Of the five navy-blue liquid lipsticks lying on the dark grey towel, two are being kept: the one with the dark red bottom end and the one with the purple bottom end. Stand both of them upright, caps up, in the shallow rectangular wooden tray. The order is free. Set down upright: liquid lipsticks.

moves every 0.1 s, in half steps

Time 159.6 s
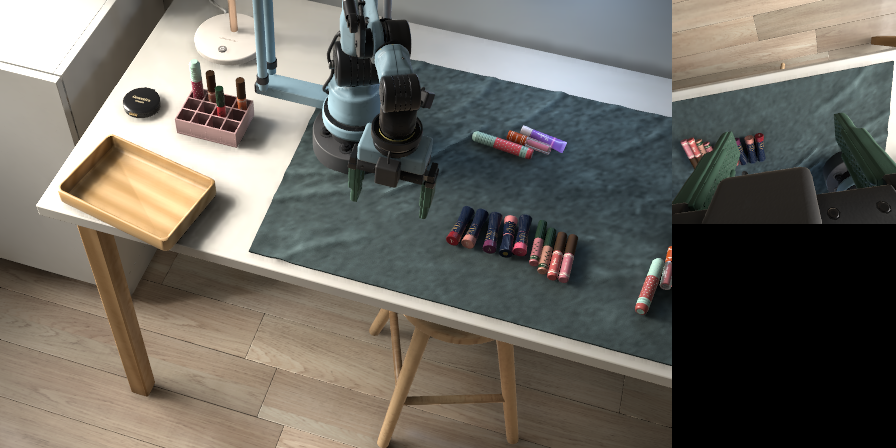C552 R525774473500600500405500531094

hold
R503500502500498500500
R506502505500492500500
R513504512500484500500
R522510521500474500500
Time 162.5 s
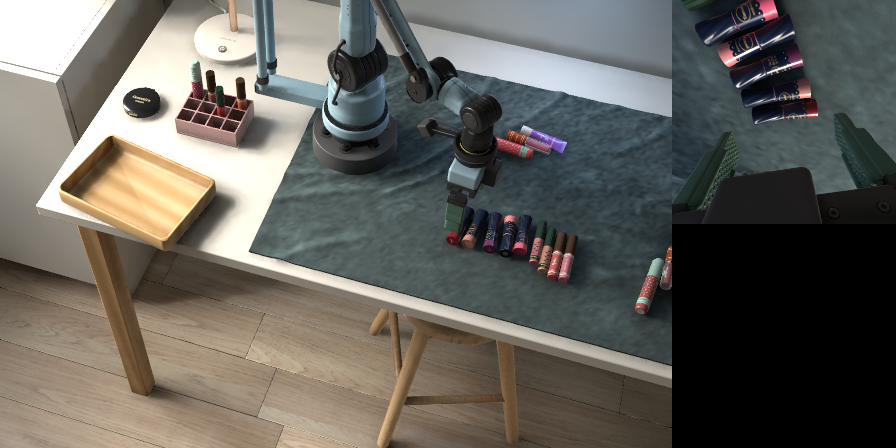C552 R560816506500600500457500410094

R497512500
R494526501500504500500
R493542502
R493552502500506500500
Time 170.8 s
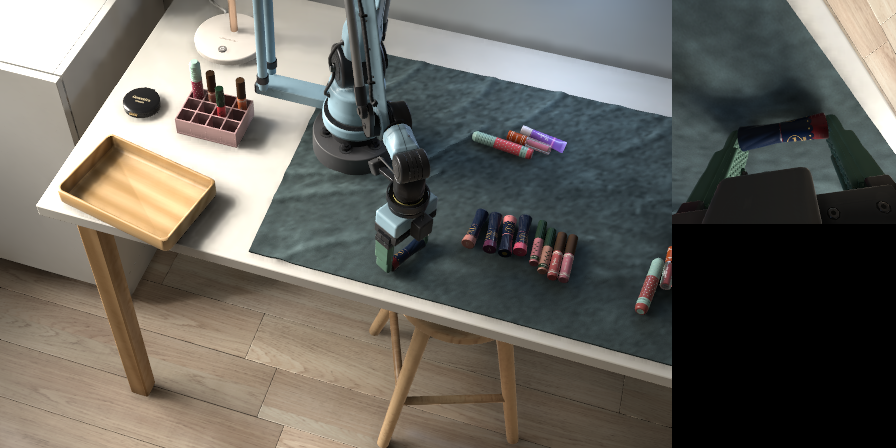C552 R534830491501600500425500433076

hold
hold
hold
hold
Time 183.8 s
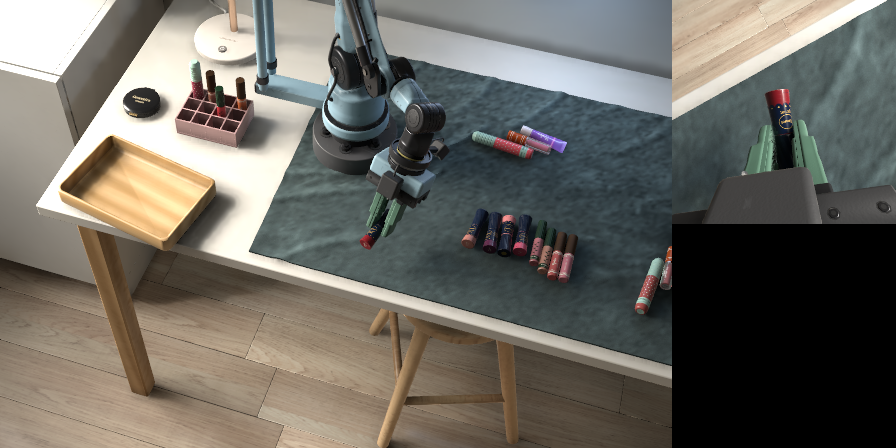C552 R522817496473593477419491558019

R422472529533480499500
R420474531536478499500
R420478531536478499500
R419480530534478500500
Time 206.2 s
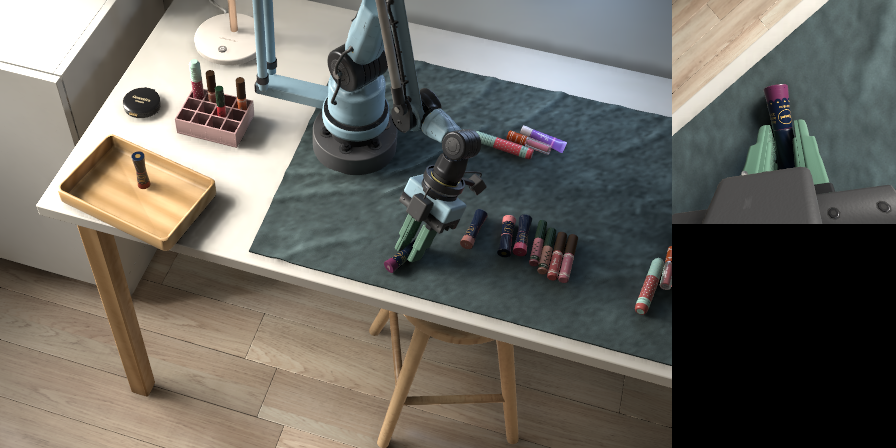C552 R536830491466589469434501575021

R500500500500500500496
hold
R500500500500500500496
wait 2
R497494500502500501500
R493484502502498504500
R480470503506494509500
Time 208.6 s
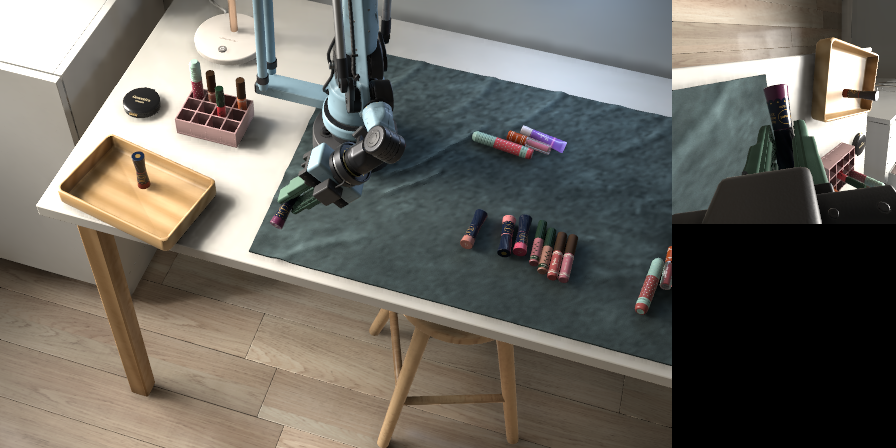C552 R482807501432572514428431509020

R435488514540492502500
R435490514539492501500
R437492516540492499500
R437494516540494497500
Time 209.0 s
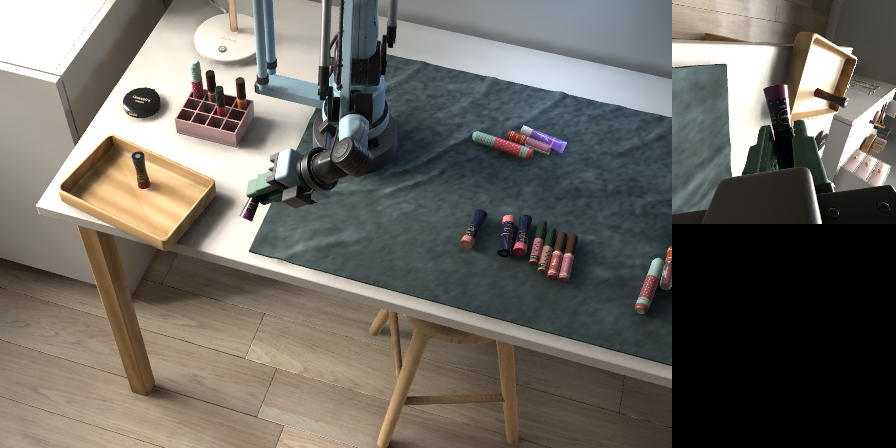C552 R470805504431567527428431489020

R438494514541494495500
R438496514540496492500
R441496514540496489500
R441498514539498487500
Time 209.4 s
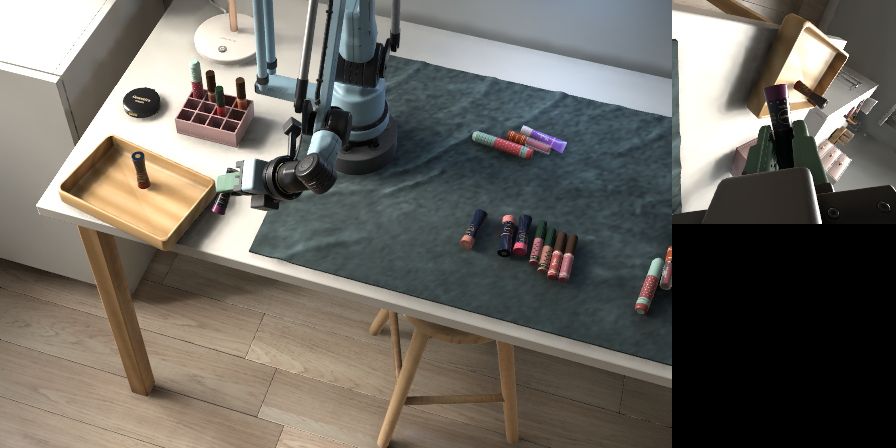C552 R458804507434561543425441469020

R441498514538498485500
R441502514536498484500
R442502515536498482500
R442504515535500479500
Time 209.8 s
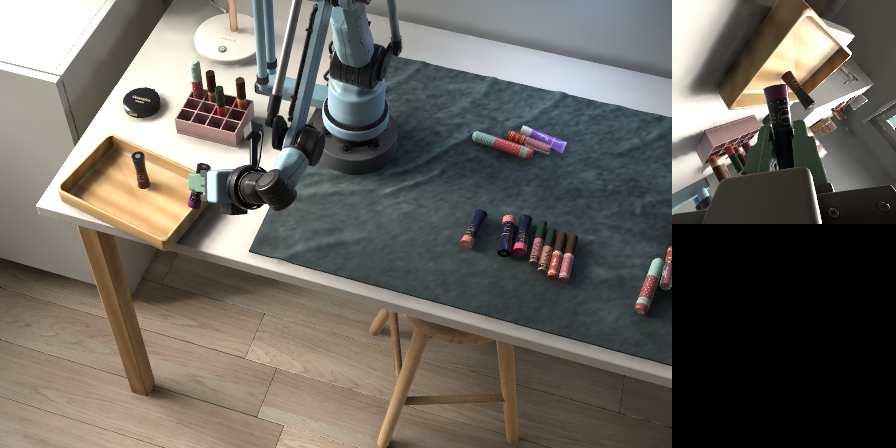C552 R446804510440555558420459456020

R443506513535502479500
R445510512534502478500
R446516513532502476500
R452522512526502477500
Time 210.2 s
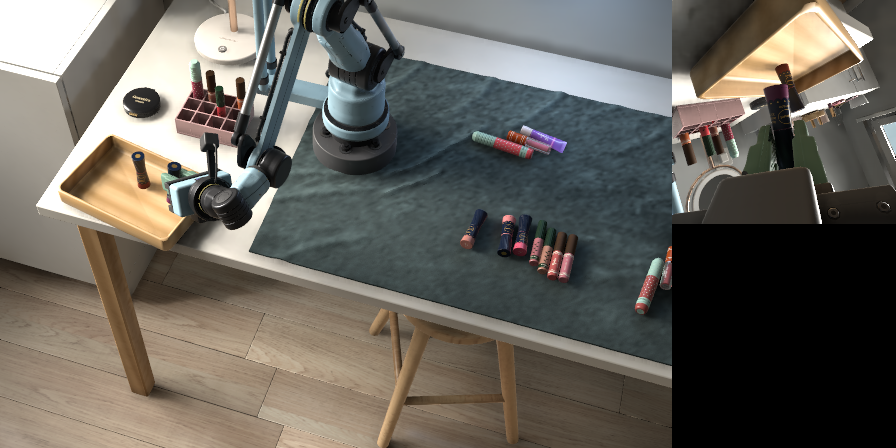C552 R435806513449549571415484450020

R459524509523502479500
R471522506516502485500
R482516504509502491500
R493510502504500498500
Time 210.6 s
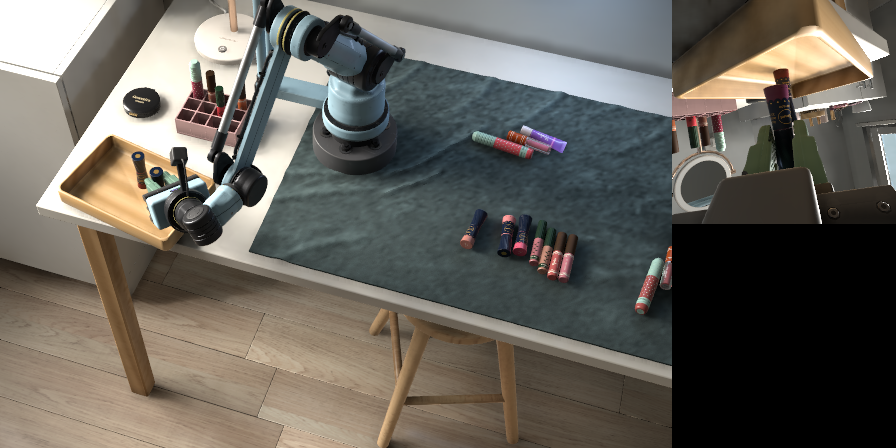C552 R429810514456546577413499450020

R497504500
hold
hold
hold
R500508500
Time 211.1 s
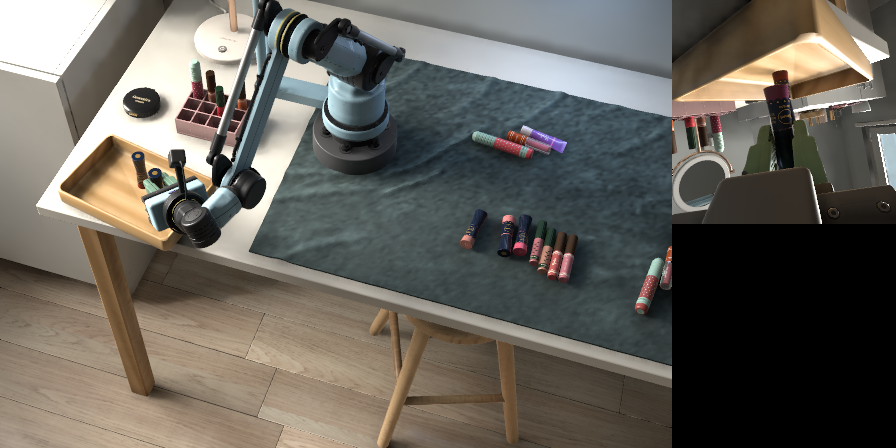C552 R428811514455545577413500450020

R500516500
R500528500
R500536500
R498536499
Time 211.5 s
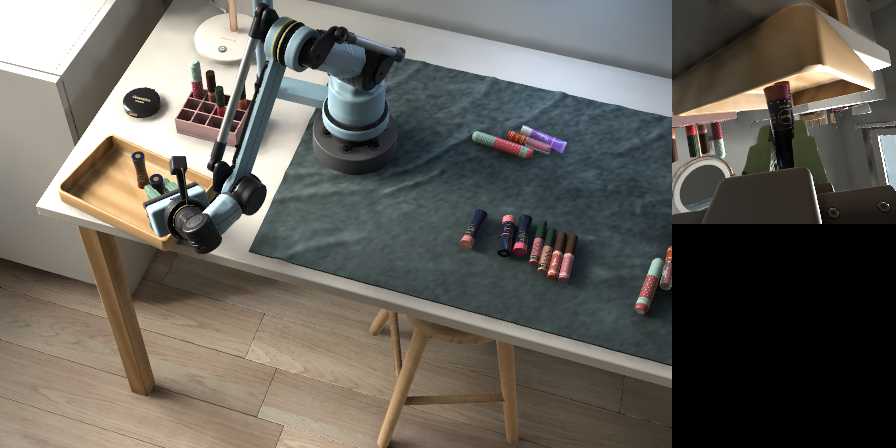C552 R428816514455545577413499450020

R498528499
R500518500
R500510500498500499520
hold
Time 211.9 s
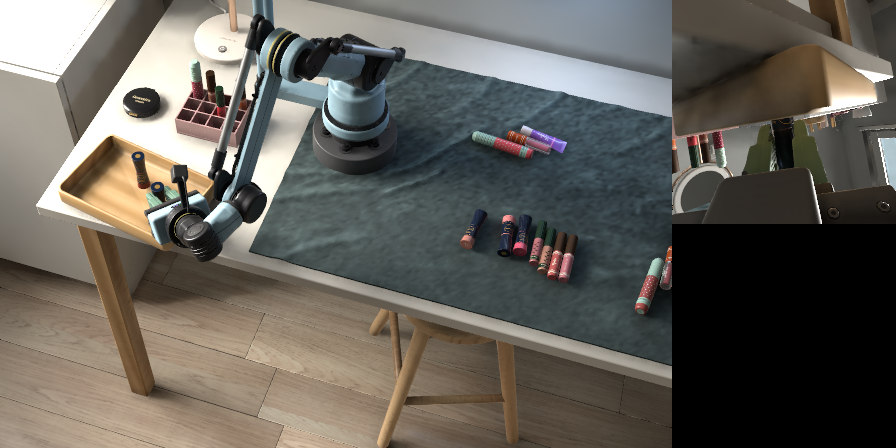C552 R428820514455545577413500450020

hold
hold
hold
hold
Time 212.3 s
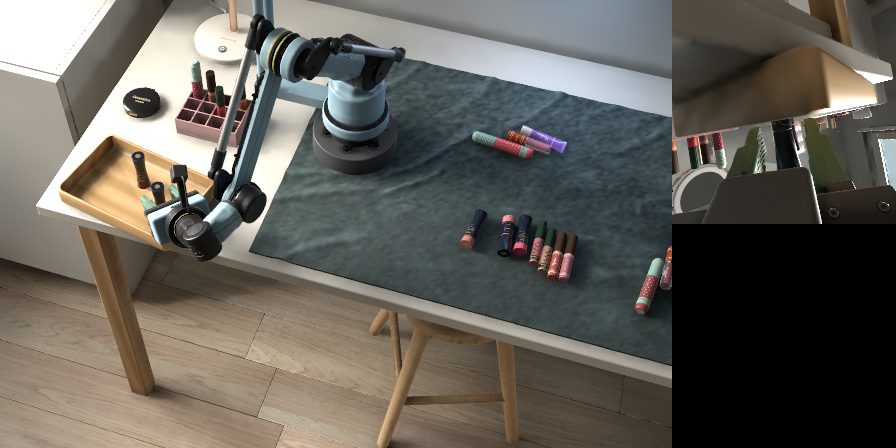C552 R428820514456546577413500450040

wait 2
R500494500
R500486500
R500470500
R500452500
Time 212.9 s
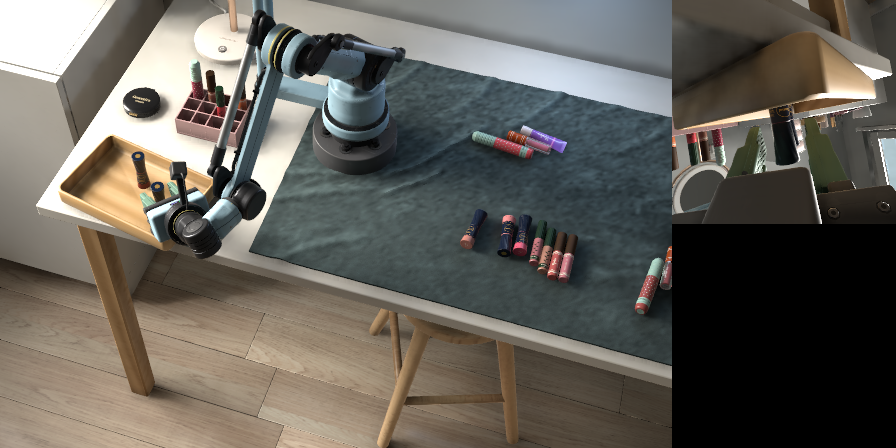C552 R428817514456546577413500450040

R500432500
R500418500
R500414500
R500418500
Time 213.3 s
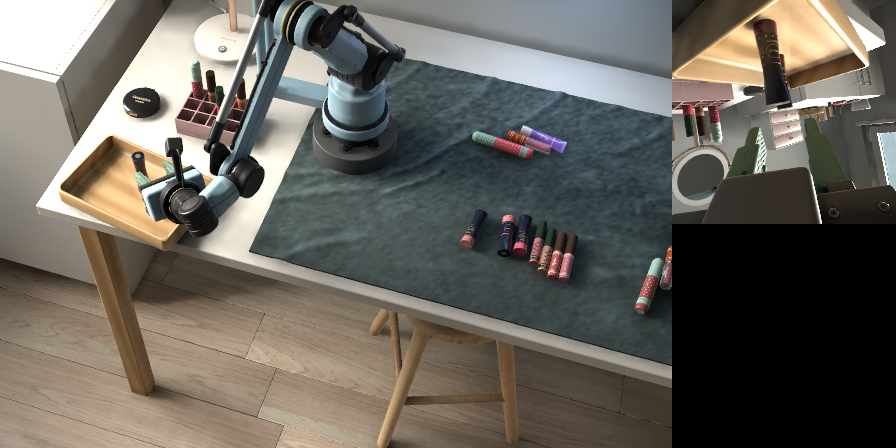C552 R428803514456546577413500450040

R500434500
R502456501
R500478500
hold
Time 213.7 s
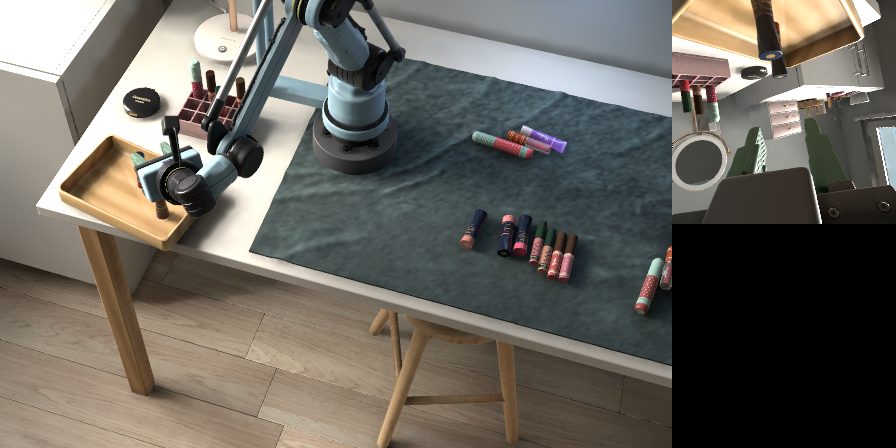C552 R428793514456546577413500450040

hold
hold
hold
hold
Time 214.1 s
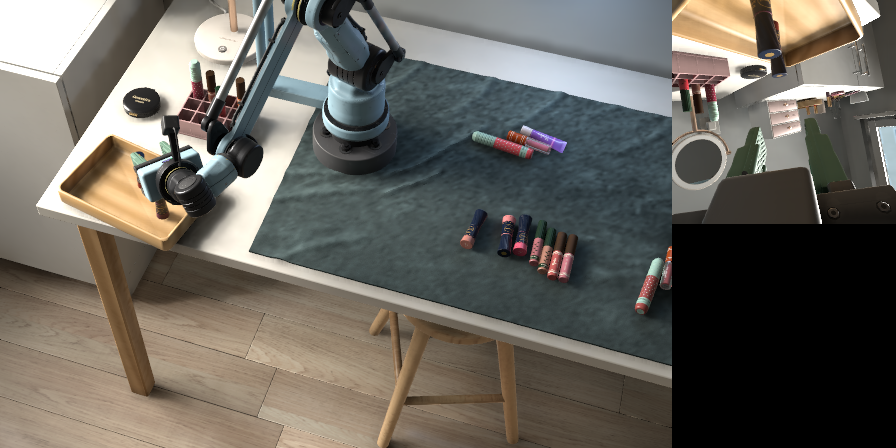C552 R428793514456546577413500450040

hold
hold
hold
hold
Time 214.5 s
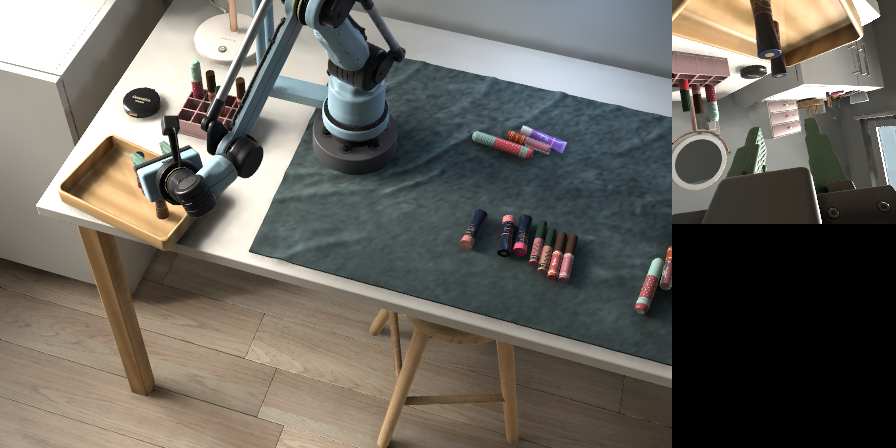C552 R428793514456546577413500450040

done
